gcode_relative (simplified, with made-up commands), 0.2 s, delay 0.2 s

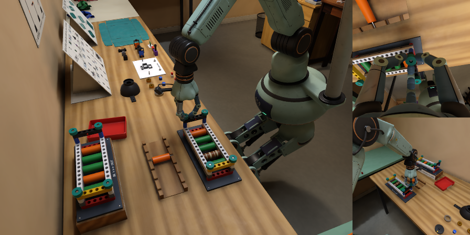R 454 146 104, 0 0 -100, -63 -78 0, 22, tips 0 -19 147, 15 9 147, -17 9 147. Base. Camera 647 838 683, -17 -75 -64, -97 25 -3

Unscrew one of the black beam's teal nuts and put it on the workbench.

G91 G1 X0.0 Y-0.2 Z0.3 A-0.1 B0.0 C24.5 S4.3
M100 (thumb) 0.0 1.7 -0.5
M100 (index) -1.6 -0.2 -1.8
M100 (middle) 0.8 -1.5 -0.8
